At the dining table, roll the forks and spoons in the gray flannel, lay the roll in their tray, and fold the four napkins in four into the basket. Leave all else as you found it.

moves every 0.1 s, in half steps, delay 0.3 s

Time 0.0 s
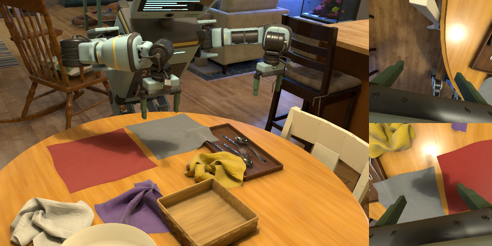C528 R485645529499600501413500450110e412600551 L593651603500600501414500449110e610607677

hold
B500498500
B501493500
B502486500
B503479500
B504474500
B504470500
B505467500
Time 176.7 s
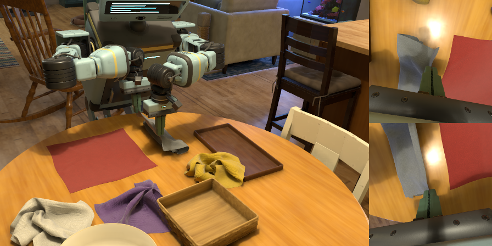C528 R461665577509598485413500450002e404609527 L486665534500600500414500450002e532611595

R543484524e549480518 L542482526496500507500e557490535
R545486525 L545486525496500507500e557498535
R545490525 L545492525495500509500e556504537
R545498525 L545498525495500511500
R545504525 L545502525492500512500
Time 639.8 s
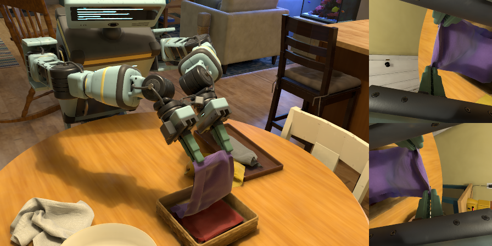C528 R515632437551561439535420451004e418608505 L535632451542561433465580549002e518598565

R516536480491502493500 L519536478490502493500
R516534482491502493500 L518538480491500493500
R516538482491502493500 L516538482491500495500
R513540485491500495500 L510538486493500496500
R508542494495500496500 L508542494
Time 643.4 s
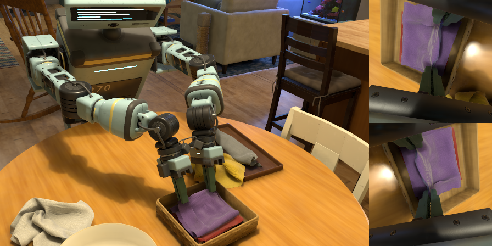C528 R507675452529589465548455424004e422622506 L528675465519589459452545576002e522615564

R501506496 L501508496
R501504498
hold
hold
R500500500500500500520 L500500500499500502522
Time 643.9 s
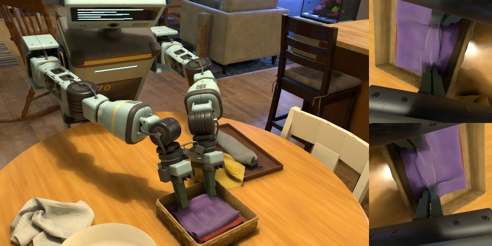C528 R507678451527590467548458423004e426624510 L528678465519590461452543577002e519618562

hold
hold
hold
hold
hold
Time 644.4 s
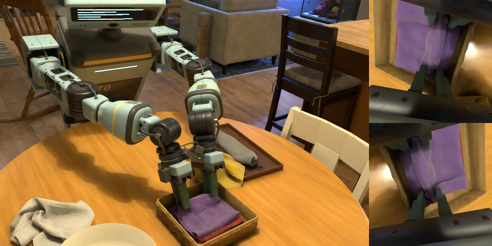C528 R507678451527590467548457424024e426624510 L528678464518590461451542576024e519618562

R496492505 L496492505
R493482510 L493482510502500501500e510476507
R493468509502500501500 L495468509
R496460505504500501500 L496460507502500501500
R498458506503500503500 L496458507504500501500
R497458510 L498456508
R496456513502500501500 L495456509501500502500
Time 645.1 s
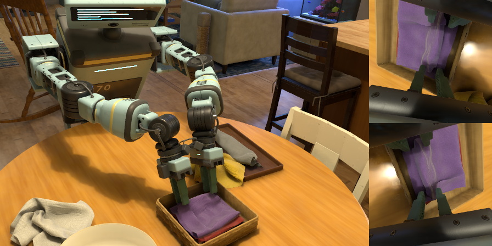C528 R506674452527591467548458423024e423622507 L527674466518591462451542577024e520614563

R494458513502500501500 L498458514501500502500
R496460515504500501500e493472496 L497462518504500501500
R497462520 L497462520
R497468520501500502500 L497468520502500501500
R498476516 L498474516
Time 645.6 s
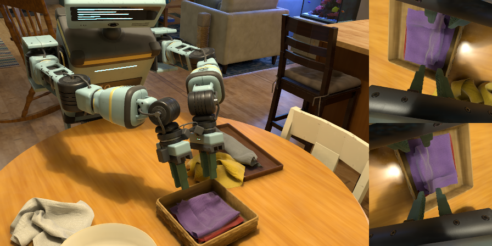C528 R505663455526592469549460422024e422616506 L526663468517592464451540577024e522608565

R499480512 L499482512
R497486510502500501500 L499484510502500501500
R498492506
hold
hold
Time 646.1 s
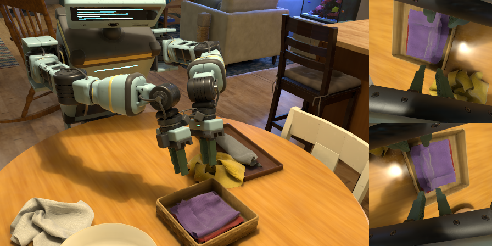C528 R504655459525592470549462422024e420611505 L526655473516592465450538578024e526603569

hold
R504502514501498502500 L507500519503500503500e514490510
R506502529505496505500 L518500538509502505500e527486522
R510504544509494507500 L531500554513502504500
R513506551510492509500 L532504563515502504500
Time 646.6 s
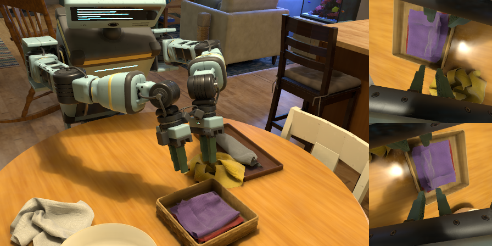C528 R504654460524593471550463422024e420610505 L525654474516593466450537578024e526602569

R512506553509492511500 L531504569517502505500
R512508553509492511500 L529504573517502505500
R510512555512490510500 L528504572517502507500
R508514554514490508500 L528506572517500507500e536492541
R508520554515490506500 L524514571515500506500
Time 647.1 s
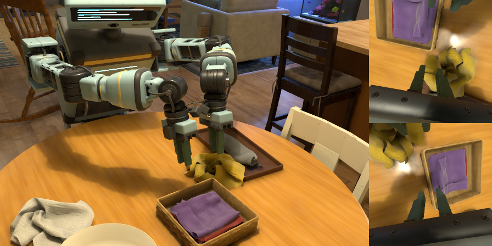C528 R507655473518596480557473422024e423611508 L533655490511597478450525583024e536600577

R508526554515490504500e511508505 L522522570515500506500
R506532552515490504500 L520530568512500508500
R506534545515490504500 L516532563512500508500
R503534540513492504500 L512532555511500505500
R502530532512494503500 L508528544509500505500
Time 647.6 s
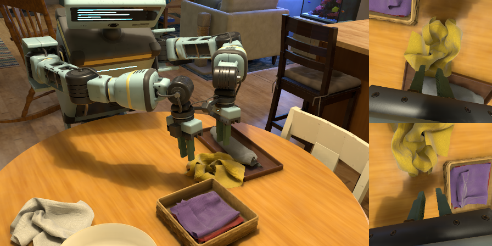C528 R509660487514599494565486426024e427613511 L539658509505599491450510586024e547599589

R500524523508494502500 L507522533507500504500
R501518517506496502500 L504516524
R501508511 L501510513502500501500
L501504504
R500500500
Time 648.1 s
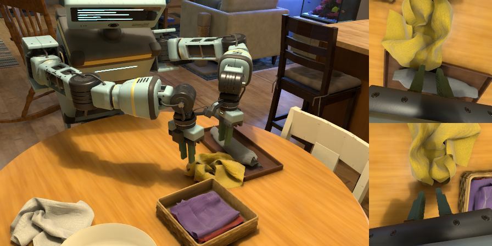C528 R510668496511599505571496429024e429618512 L542665521500600499450501586024e553603597

hold
L500500500500500500504
L499508502e500498500
L498518501500502500500
L498526501500504500500
L498532501500504500500
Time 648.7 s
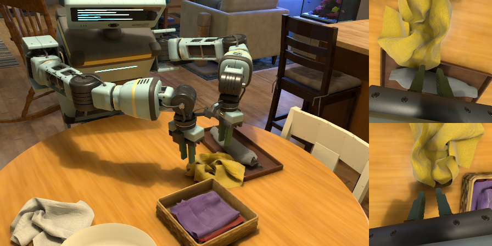C528 R510669497510599506571497429024e429618512 L542666523500600500449500586026e554603598

L499532502500504500500
R500500500 L500532500
L500530500
L500524500
L500518500e499504496
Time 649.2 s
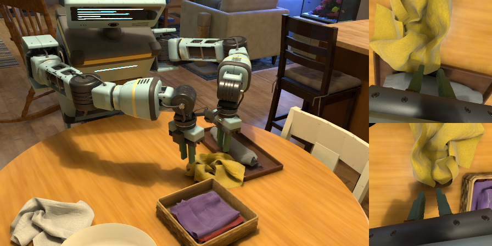C528 R510669497510599506571497429024e429618512 L541673523500600500452500588028e554606598

L500514500e499500498
hold
hold
hold
hold
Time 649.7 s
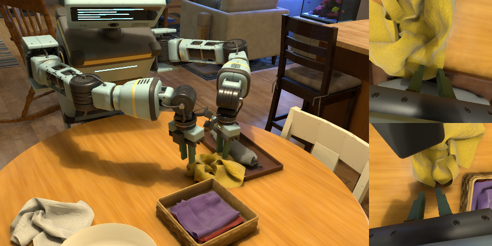C528 R510669497510599506571497429024e429618512 L541679523500600500452500588028e554608597

L500504500
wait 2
L500504500500500500495
hold
L500504500500500500495
L502504501500500500495
hold
L502504499500500500495
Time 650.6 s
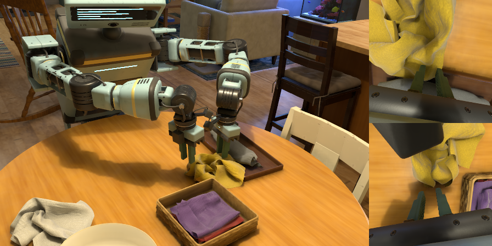C528 R510669497510599506571497429024e429618512 L541679523500600500452500588023e554608597

hold
L500504500500500500496
hold
L500504500500500500497
hold
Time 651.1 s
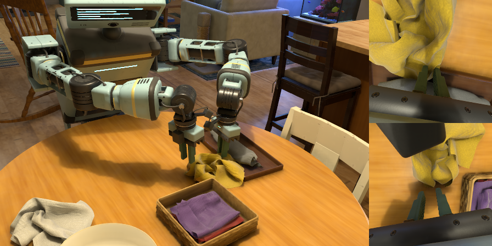C528 R510669497510599506571497429024e429618512 L541679523500600500452500588013e554608597

L500504500500500500497
hold
hold
L500504500500500500504
hold
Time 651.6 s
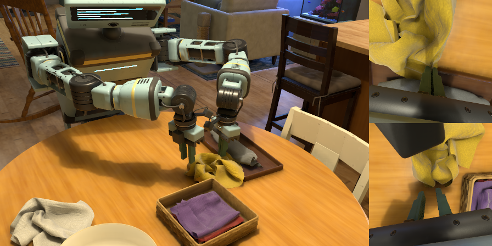C528 R510669497510599506571497429024e429618512 L541679523500600500452500588002e554608597

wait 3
R494496500 L497496497
R487492501 L493486496
R480486498499498502500 L485476494
R473484501499498504500 L478472496
R467486499499498504500 L474474497
R464488496497496503500 L472478496
R462488494497496503500 L468482495
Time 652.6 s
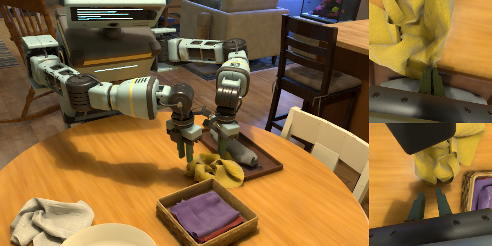C528 R507667497510599505571497430024e426617510 L540677522500600500452500588002e554607597

R462488496499496504500 L467484499
R461490497499496504500 L466486501e493482496
R463492498499496504500 L464486502
R463494500497496503500 L464484502
R464496502497496503500 L465486507
